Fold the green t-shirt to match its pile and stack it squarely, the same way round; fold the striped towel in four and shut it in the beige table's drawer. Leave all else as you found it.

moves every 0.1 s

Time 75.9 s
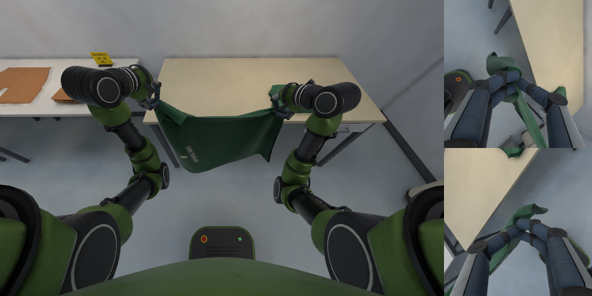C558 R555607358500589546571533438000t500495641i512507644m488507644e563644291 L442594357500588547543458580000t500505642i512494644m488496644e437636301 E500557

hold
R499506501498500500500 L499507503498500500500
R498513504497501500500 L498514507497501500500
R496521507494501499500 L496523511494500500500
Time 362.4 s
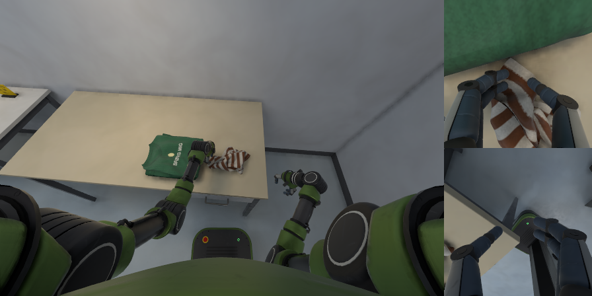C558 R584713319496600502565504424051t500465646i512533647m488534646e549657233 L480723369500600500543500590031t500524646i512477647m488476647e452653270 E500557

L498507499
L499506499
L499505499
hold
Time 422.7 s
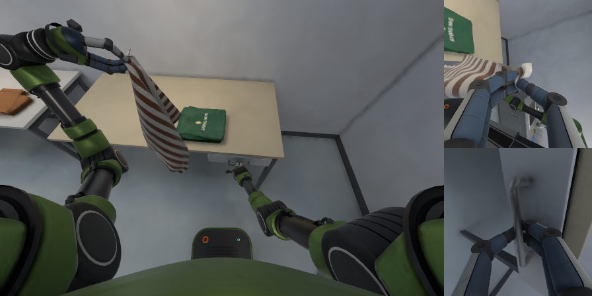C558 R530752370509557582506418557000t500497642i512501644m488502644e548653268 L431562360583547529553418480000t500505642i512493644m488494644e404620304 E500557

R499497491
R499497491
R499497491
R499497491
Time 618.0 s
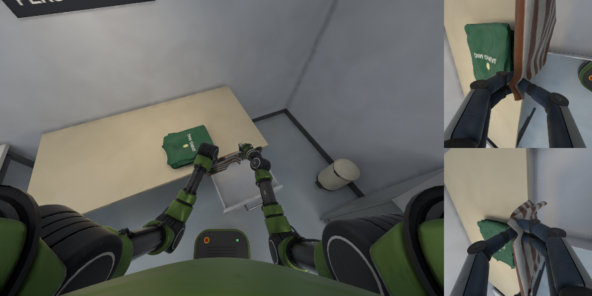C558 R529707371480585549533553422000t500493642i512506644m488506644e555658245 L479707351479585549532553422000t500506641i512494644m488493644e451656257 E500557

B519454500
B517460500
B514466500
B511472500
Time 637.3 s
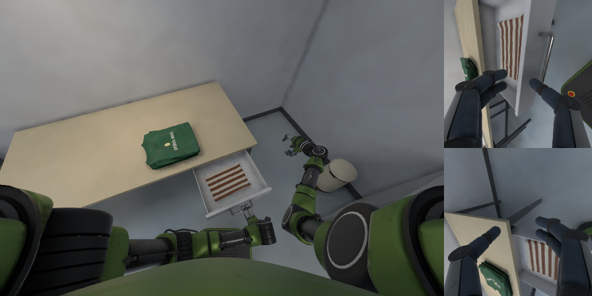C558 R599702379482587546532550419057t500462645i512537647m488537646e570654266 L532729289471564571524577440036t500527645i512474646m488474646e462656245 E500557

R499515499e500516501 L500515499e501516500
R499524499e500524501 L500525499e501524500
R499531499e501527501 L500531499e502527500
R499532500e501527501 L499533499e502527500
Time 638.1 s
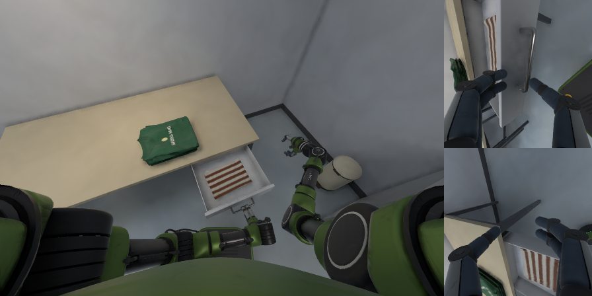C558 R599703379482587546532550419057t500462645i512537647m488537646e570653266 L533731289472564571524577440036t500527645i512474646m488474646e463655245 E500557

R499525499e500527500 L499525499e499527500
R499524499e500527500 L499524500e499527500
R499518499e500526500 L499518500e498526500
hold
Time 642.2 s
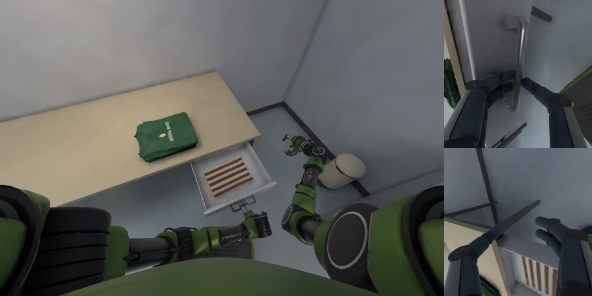C558 R599701379482587546532550419057t500462645i512537647m488537646e570654266 L530734295471564571525577441010t500514644i512487646m488487646e463656246 E500557

Lt500498500i500501500m500501500
Lt500493497i500506498m500506498
Lt500484492i500513494m500513494
Lt500477486i500519490m500519490
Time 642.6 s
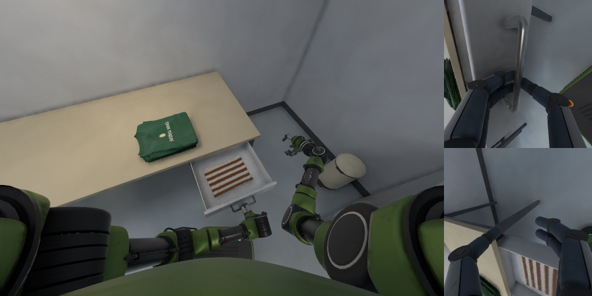C558 R599701379482587546532550419057t500462645i512537647m488537646e570654266 L530734295471564571525577441000t500508642i512492644m488492644e463656246 E500557

Li500518491m500517491
Lt500480488m500516492
Li500514493
Lm500513494
hold
Li500514493m500514493
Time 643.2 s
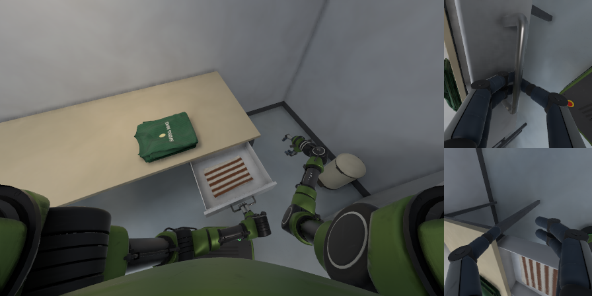C558 R599702379482587546532550419057t500462645i512537647m488537646e570654265 L529735295470564571525577441000t500505641i512497643m488497643e463656246 E500557

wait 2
L502496497
L501496499
L500496501t500480489i500515492m500514492
L499495503
L498495506
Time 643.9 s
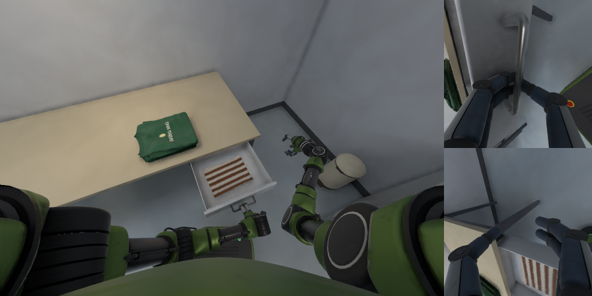C558 R599701379482587546532550419057t500462645i512537647m488537646e570654265 L529735296470564571525577441000t500504641i512499642m488499642e463656246 E500557

L497496508t500480488m500513493
L496496511i500513493m500513493
L495496513
L495496514t500479487
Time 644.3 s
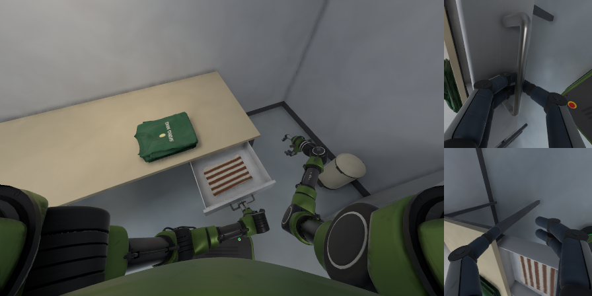C558 R599701379482587546532550419057t500462645i512537647m488537646e570654266 L528735300470564571525577441000t500505641i512500642m488500642e462656247 E500557

L494496515
L494496516
L493496517
L493496518
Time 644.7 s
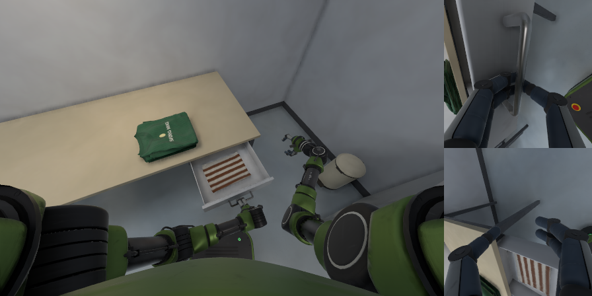C558 R599701379482587546532550419057t500462645i512537647m488537646e570654266 L526735305470564571525577441000t500505641i512500642m488500642e461656248 E500557

L492496519
L492496520
L492496521
L492496521
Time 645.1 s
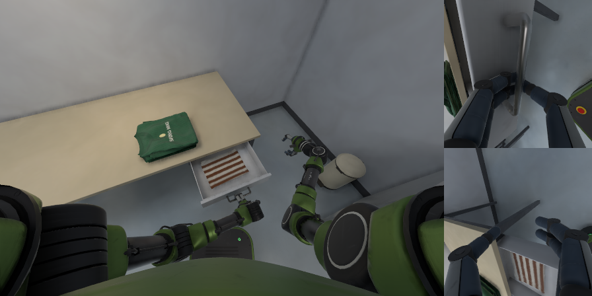C558 R599701379482587546532550419057t500462645i512537647m488537646e570654266 L523735311470564571525577441000t500505641i512500642m488500642e461656249 E500557

L491496522
L491496523
L491496523
L491496523
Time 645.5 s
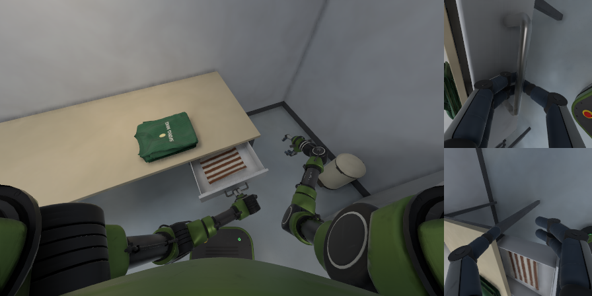C558 R599701379482587546532550419057t500462645i512537647m488537646e570654266 L520735319470564571525577441000t500505641i512500642m488500642e461656250 E500557

L491496523
L490496524
L490496524
L490496524
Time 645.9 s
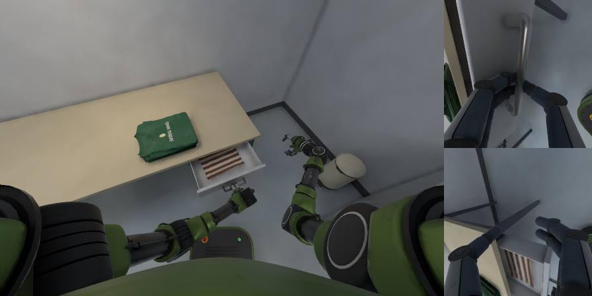C558 R599701379482587546532550419057t500462645i512537647m488537646e570654265 L517735326470564571525577441000t500505641i512500642m488500642e461656252 E500557

L490496524
L490496524
L490496524
L491496524
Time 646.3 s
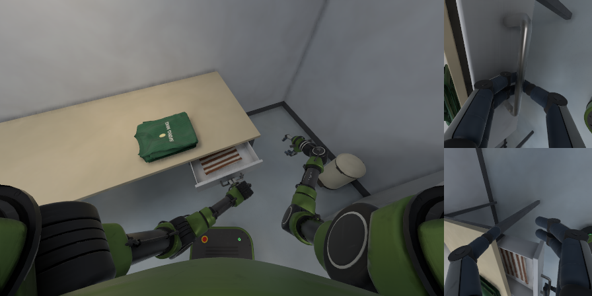C558 R599701379482587546532550419057t500462645i512537647m488537646e570654265 L513735334470564571525577441000t500505641i512500642m488500642e462655255 E500557

L491496523
L491496523
L491496523
L491496523
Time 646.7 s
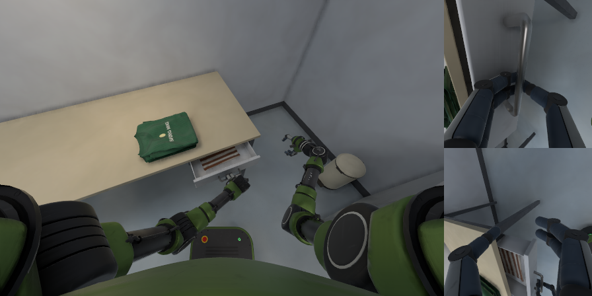C558 R599701379482587546532550419057t500462645i512537647m488537646e570654265 L510735342470564571525577441000t500505641i512500642m488500642e463655258 E500557

L491496522
L491496521
L492496520
L492496520
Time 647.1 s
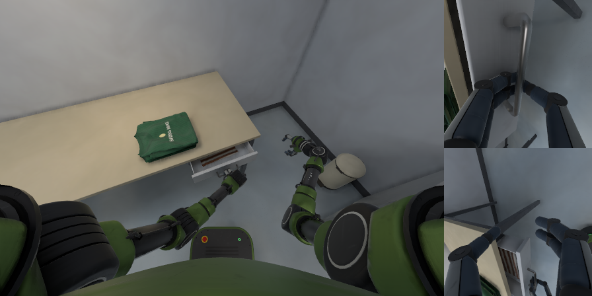C558 R599702379482587546532550419057t500462645i512537647m488537646e570654265 L507735349470564571525577441000t500505641i512500642m488500642e464654261 E500557

L492496519
L493496518
L493496517
L494496516
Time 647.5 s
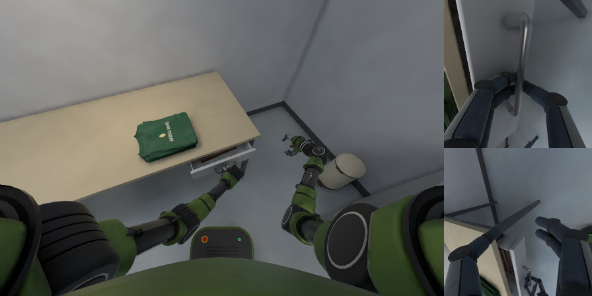C558 R599702379482587546532550419057t500462645i512537647m488537646e570654265 L505735355470564571525577441000t500505641i512500642m488500642e465653265 E500557

L494496515
L494496514
L495496513
L496496511
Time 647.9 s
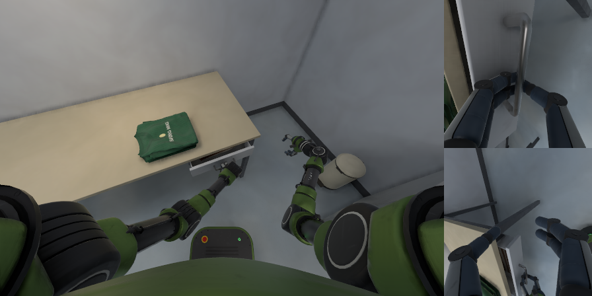C558 R599702379482587546532550419057t500462645i512537647m488537646e570654265 L503735360470564571525577441000t500505641i512500642m488500642e466652268 E500557

L496496510
L497496508
L497496507
hold
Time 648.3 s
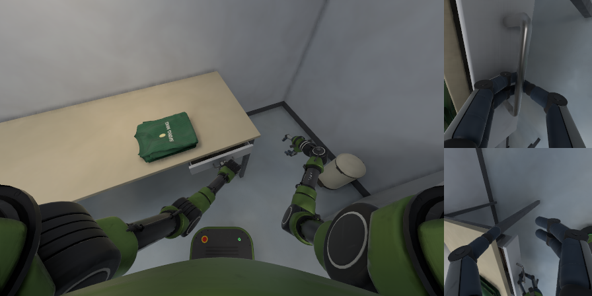C558 R599701379482587546532550419057t500462645i512537647m488537646e570654265 L501735363470564571525577441000t500505641i512500642m488500642e466651270 E500557

L499496502
hold
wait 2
L500496501
L499496502
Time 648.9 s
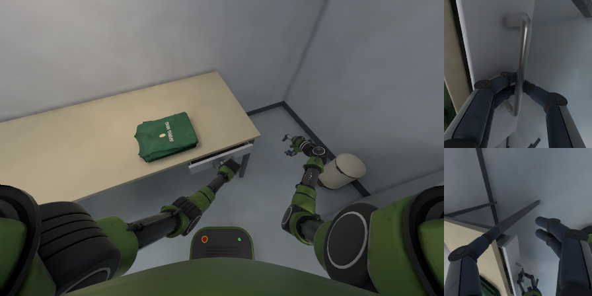C558 R599701379482587546532550419057t500462645i512537647m488537646e570654265 L501735364470564571525577441000t500505641i512500642m488500642e466651270 E500557

L499496503
L499496504
L499496504
L499496504
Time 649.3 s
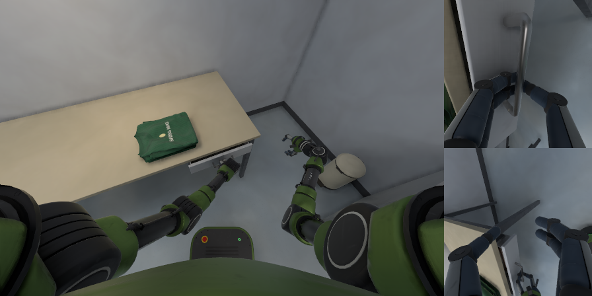C558 R599702379482587546532550419057t500462645i512537647m488537646e570654265 L500735365470564571525577441000t500505641i512500642m488500642e466650271 E500557

L499496504
L499496504
L499496504
L499496504
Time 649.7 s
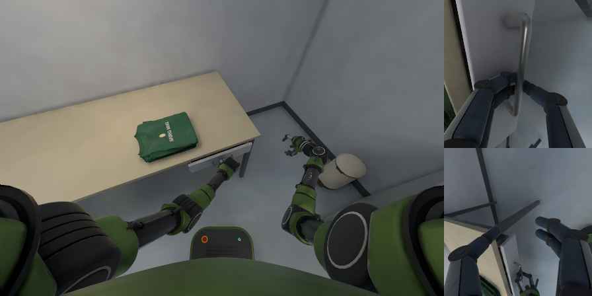C558 R599701379482587546532550419057t500462645i512537647m488537646e570654265 L500735367470564571525577441000t500505641i512500642m488500642e467650273 E500557

L499496504
L499496504
L498496503
L498496503
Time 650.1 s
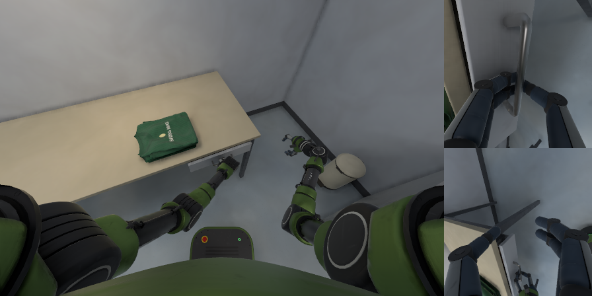C558 R599701379482587546532550419057t500462645i512537647m488537646e570654265 L499735368470564571525577441000t500505641i512500642m488500642e467650274 E500557

L499497504
L499497504
L499496504
L499496504
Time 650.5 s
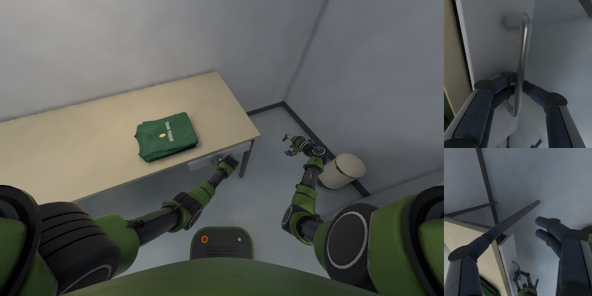C558 R599701379482587546532550419057t500462645i512537647m488537646e570654265 L499735370470564571525577441000t500505641i512500642m488500642e467649275 E500557

L499496504
L499496504
L499496503
L499496503
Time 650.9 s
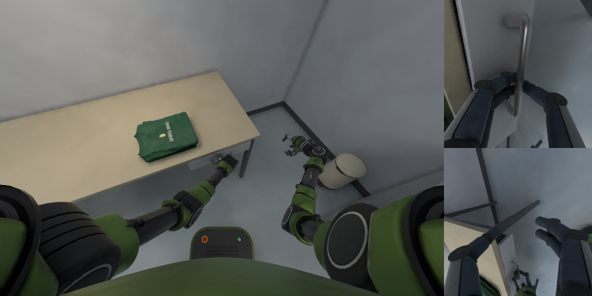C558 R599702379482587546532550419057t500462645i512537647m488537646e570654265 L498735371470564571525577441000t500505641i512500642m488500642e467649276 E500557

L499496503
L498496504
L498496504
L498496504
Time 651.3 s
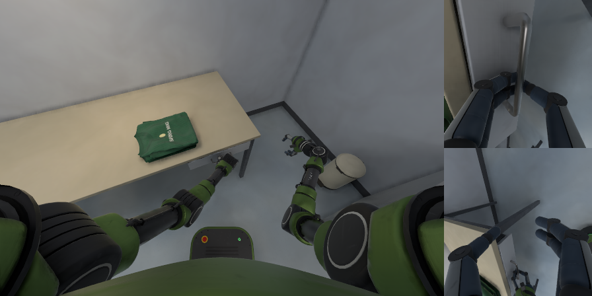C558 R599701379482587546532550419057t500462645i512537647m488537646e570654265 L498735372470564571525577441000t500505641i512500642m488500642e468648277 E500557

L499497504
L499496504
L499496504
L498496504
